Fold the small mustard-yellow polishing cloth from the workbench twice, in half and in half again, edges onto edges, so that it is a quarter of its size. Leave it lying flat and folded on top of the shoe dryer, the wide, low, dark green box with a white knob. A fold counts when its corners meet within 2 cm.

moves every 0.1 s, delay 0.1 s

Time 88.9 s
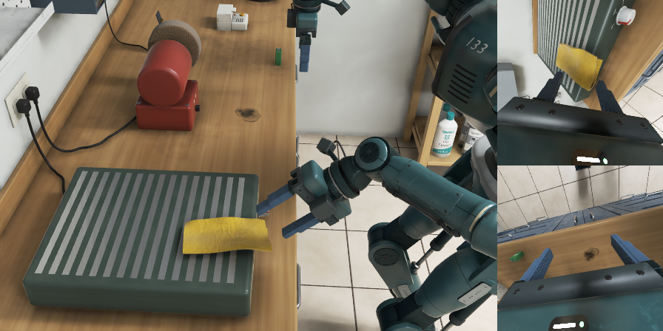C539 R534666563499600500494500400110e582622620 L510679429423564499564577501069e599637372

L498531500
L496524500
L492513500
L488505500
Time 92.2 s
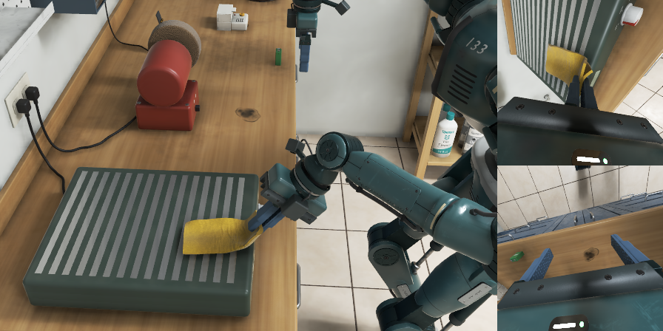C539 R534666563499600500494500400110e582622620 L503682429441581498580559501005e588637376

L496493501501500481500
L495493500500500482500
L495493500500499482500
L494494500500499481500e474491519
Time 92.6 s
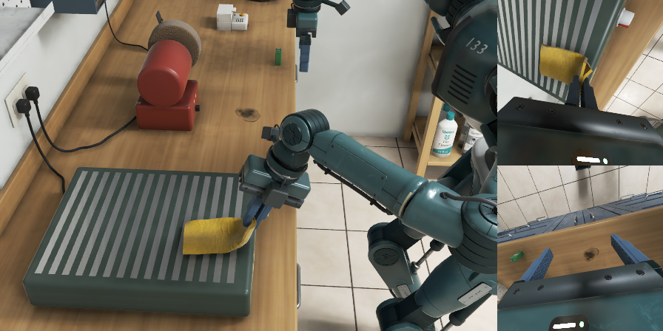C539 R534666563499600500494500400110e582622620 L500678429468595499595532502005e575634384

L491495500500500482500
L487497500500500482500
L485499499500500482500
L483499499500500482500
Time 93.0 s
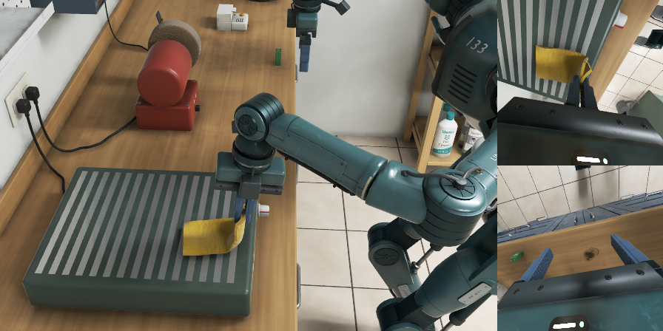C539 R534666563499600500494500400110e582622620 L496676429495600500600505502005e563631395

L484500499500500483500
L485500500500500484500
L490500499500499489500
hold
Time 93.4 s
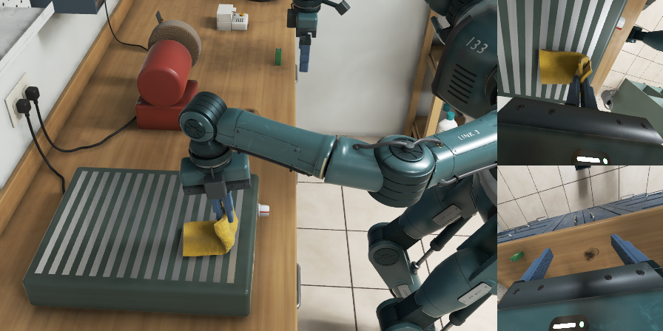C539 R534666563499600500494500400110e582622620 L489676429519598501598481501005e551629413

hold
hold
hold
L491503499500499502500
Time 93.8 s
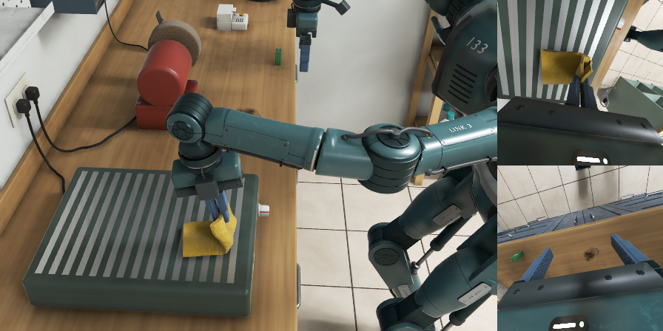C539 R534666563499600500494500400110e582622620 L489676429521598500598479502005e551629414

L482506498500497504500
L478508498500496504500
L479509499499497505500
L483509499499498505500
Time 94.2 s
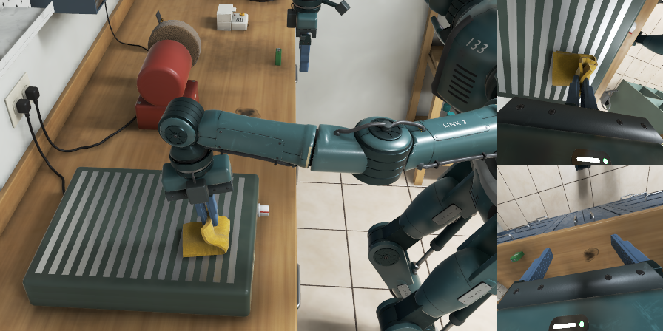C539 R534666563499600500494500400110e582622620 L483678428516599501598484506005e548629420

L487510499499498504500
L489511499500499503500
L491511500500500503500
L494507500
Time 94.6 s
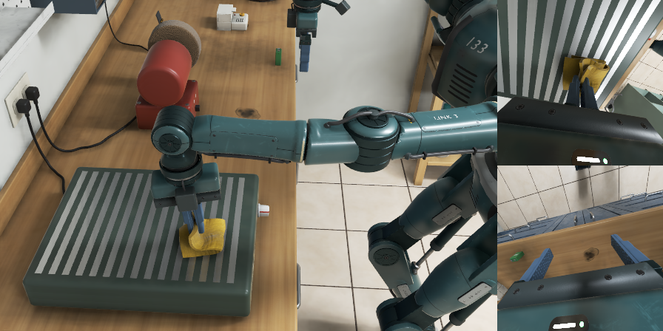C539 R534666563499600500494500400110e582622620 L477682428511599501599489508005e546630428

hold
hold
hold
hold
L496503500500500503500
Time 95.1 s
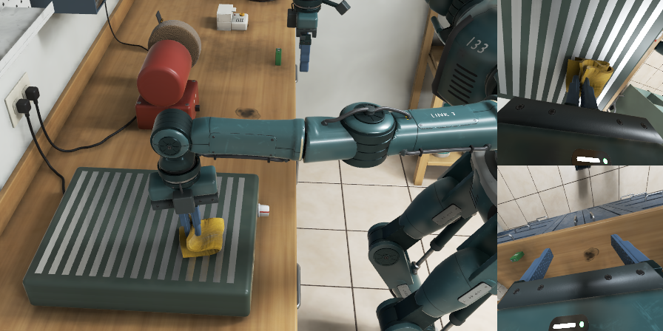C539 R534666563499600500494500400110e582622620 L476683428510600501599490508005e546630431

L493503499500500504513
L492503498500499504500
L491503500499499504526
L494501500
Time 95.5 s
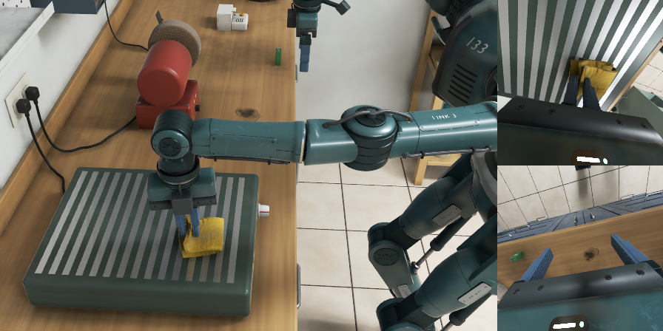C539 R534666563499600500494500400110e582622620 L474684427505600501600495508020e546631429

hold
hold
hold
hold
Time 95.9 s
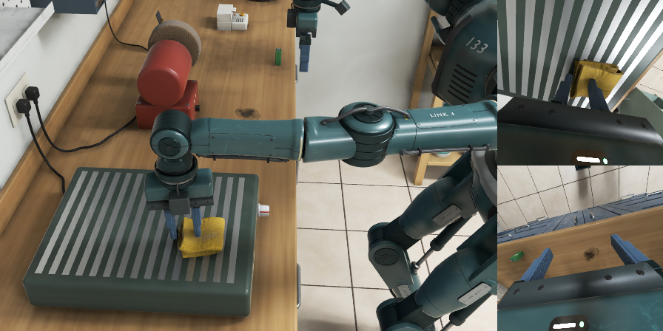C539 R534666563499600500494500400110e582622620 L473684427504600500600496509031e545630431

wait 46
L500496500
L500492500
L500487500500500501500
L500483500500500502539
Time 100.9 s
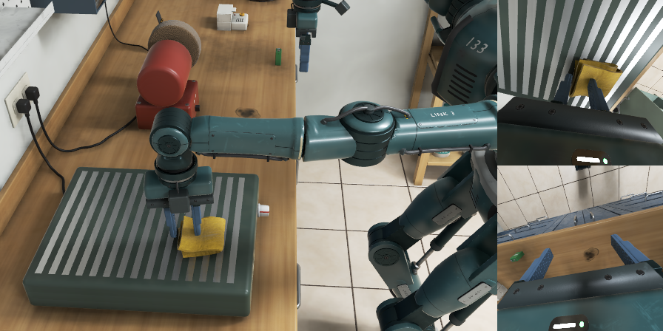C539 R534666563499600500494500400110e582622620 L473682427504600500600496509031e546629430

L502477500500500504500
L506473501500500507500
L511470500499500510500
L516470501499500511500
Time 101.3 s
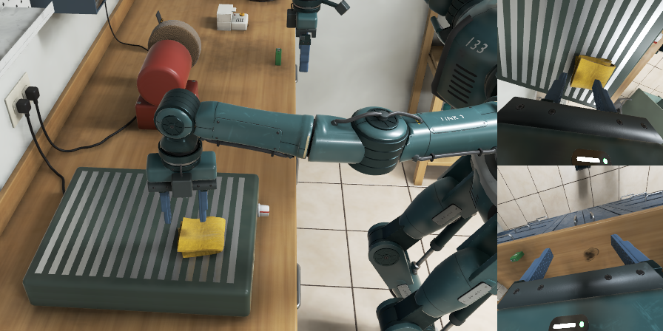C539 R534666563499600500494500400110e582622620 L474671427496600499600505509058e551625413

L518467502500501512500
L519466503500501513500
L515475502499500510500
L507490502
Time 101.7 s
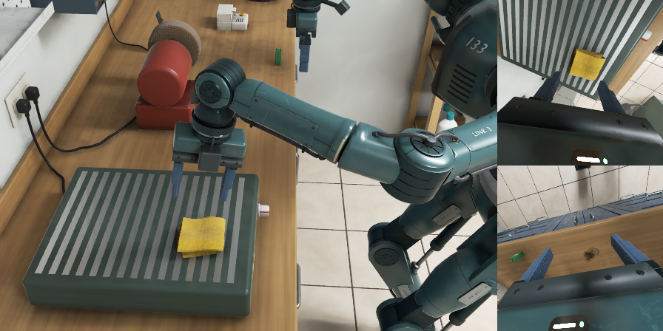C539 R534666563499600500494500400110e582622620 L482658428477597498597523508070e561622398

hold
hold
L500500500
hold
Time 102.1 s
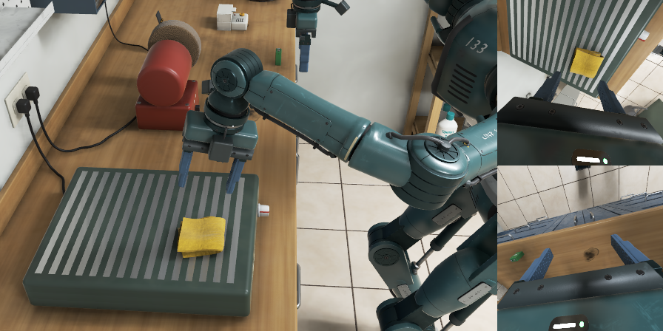C539 R534666563499600500494500400110e582622620 L482657428476597497597524508070e561622398

L499504501501500498460
L494516504501500494460
L490528507501500490460
L488533508501500488460
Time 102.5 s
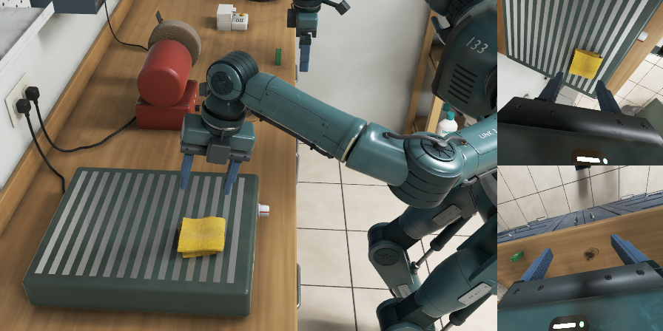C539 R534666563499600500494500400110e582622620 L482659429480598499598520508057e559623400

L488533507501501488466
L490531506500501490500
L492528505500500493500
L496524503500499496500
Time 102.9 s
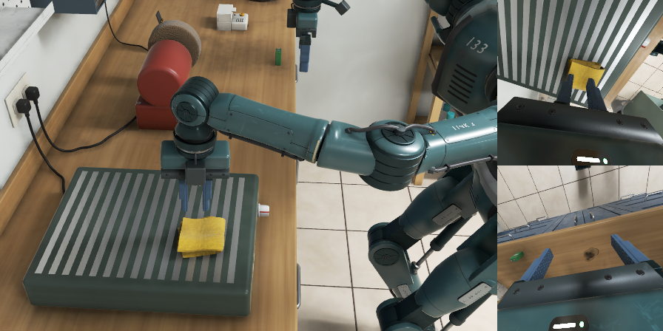C539 R534666563499600500494500400110e582622620 L476675432498600500600502508016e550628417

L499519501
L500514499
L499510499
L499509500
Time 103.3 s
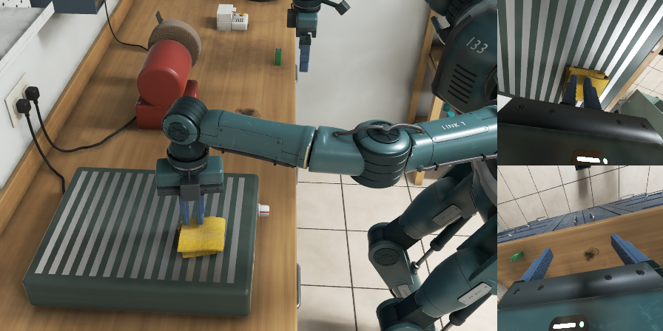C539 R534666563499600500494500400110e582622620 L476682433501600500600499509014e549631418

L500508500
L500505500
hold
hold
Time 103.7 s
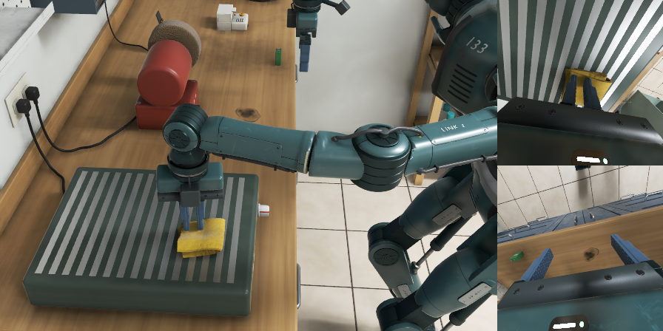C539 R534666563499600500494500400110e582622620 L476684433500600500600500509014e549632418

L500497500
L500492500
L500487500
L500484500500500500540
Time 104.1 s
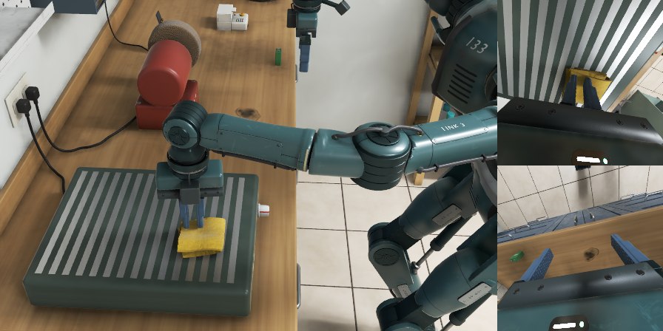C539 R534666563499600500494500400110e582622620 L476682433500600500600500509014e549631418

L502478500500500502540
L504473500500500504540
L508468500500500508540
L513465501499500512536
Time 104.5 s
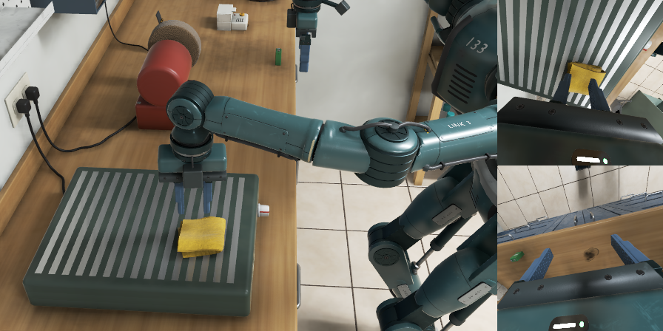C539 R534666563499600500494500400110e582622620 L477670433494600500599506508042e552626412

L516464501499500514500
L515466502499500514500
L509479502
L504493501500501502500
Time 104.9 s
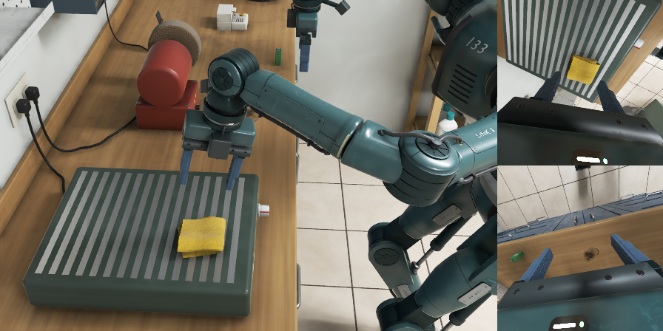C539 R534666563499600500494500400110e582622620 L483657433476597498597524508069e560623400

hold
R500500500 L500501500500500500500
hold
hold
hold
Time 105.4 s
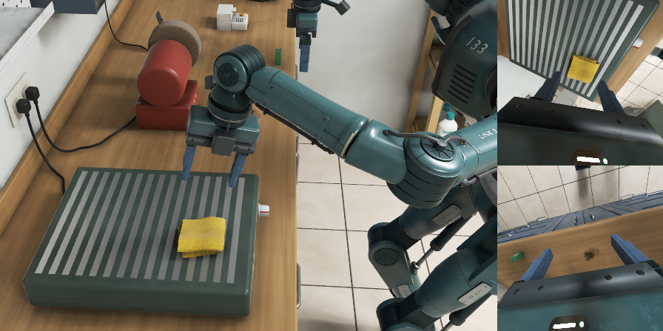C539 R534666563499600500494500400110e582622620 L483657433476597498597524508069e560623399

hold
hold
hold
hold
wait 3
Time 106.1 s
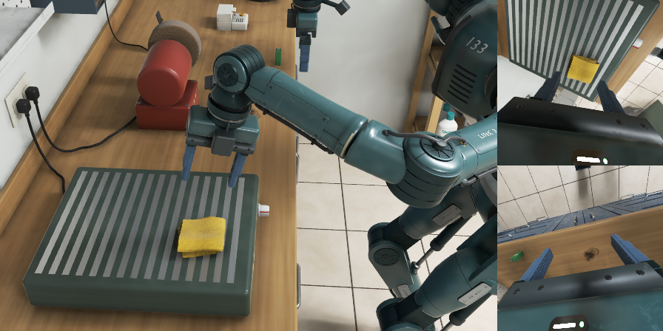C539 R534666563499600500494500400110e582622620 L483657433476597498597524508069e560623399

hold
hold
hold
hold
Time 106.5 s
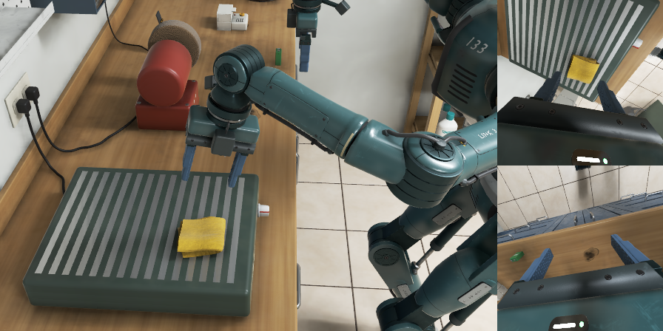C539 R534666563499600500494500400110e582622620 L483657433476597498597524508069e560623399

hold
hold
hold
hold
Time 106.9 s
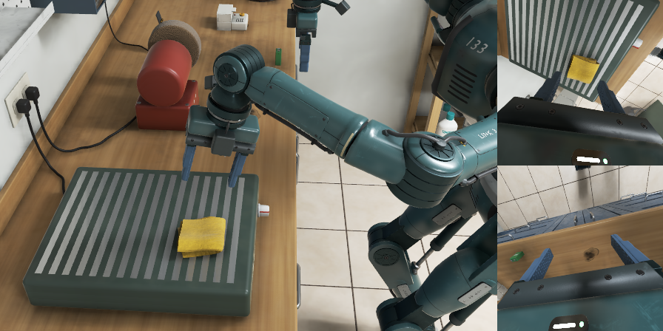C539 R534666563499600500494500400110e582622620 L483657433476597498597524508069e560623399

done
